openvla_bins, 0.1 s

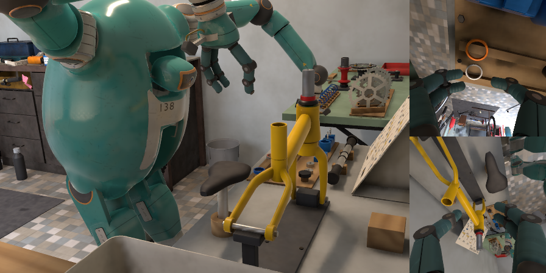R 59 -104 859, 32 81 50, -67 -19 72, 58, tips 0 -38 145, 12 37 147, -12 37 147. L 348 -7 1599, -19 88 44, -30 38 -88, 43, tips 0 30 130, 12 -31 131, -12 -28 131. Base. Camera 522, -6 -95 -30

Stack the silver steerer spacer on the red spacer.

128 128 128 128 128 128 116 128 128 128 128 128 128 128 128 128 127 131 129 126 130 128 103 128 128 128 128 128 128 128 128 128 128 128 128
